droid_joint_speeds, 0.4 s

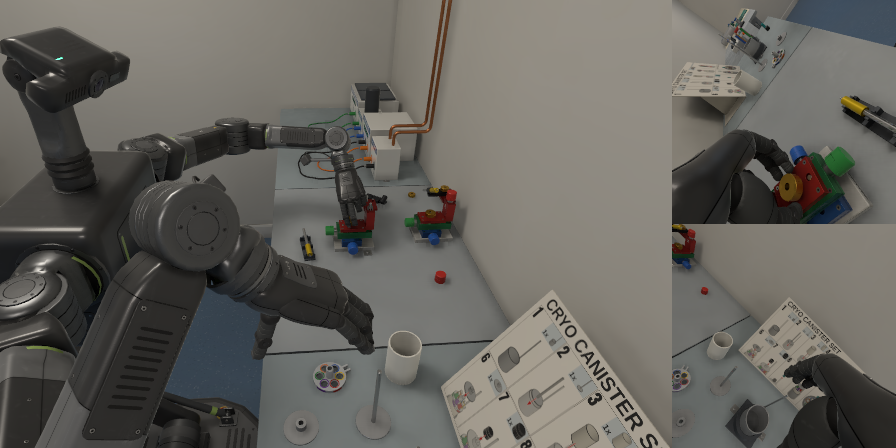R joints 92 67 -40 117 -90 104 -145, 382 -306 358, 0 0 -100, 98 20 0, 96, tips 15 -12 123, 21 106 124, 4 106 125, -13 107 122, -28 104 102. L joints 72 63 -68 79 115 -72 -86, 510 351 86, 24 1 -97, 0 100 1, 32, tips 15 -23 124, 24 -71 125, 6 -71 125, -10 -41 59, -22 -41 52. Torso joints 297. Base. Camera 382 -626 746, 7 82 -57, 100 -8 2

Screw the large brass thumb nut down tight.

[0.02, -0.01, 0.00, -0.01, 0.00, 0.02, 0.00, 0.00, 0.000, 0.000, 0.000, 0.000, 0.000, 0.000, 0.000, 0.000, 0.000, 0.000, 0.000, 0.000, 0.000, 0.000, 0.000, 0.13, 0.30, -0.32, 0.77, -1.10, 0.82, 2.22, 0.81, 0.002, -0.021, -0.003, -0.001, 0.011, -0.001, 0.001, 0.009, -0.001, 0.000, 0.002, 0.013, 0.001, 0.003, 0.014, -0.005, 0.000, 0.000, 0.000]
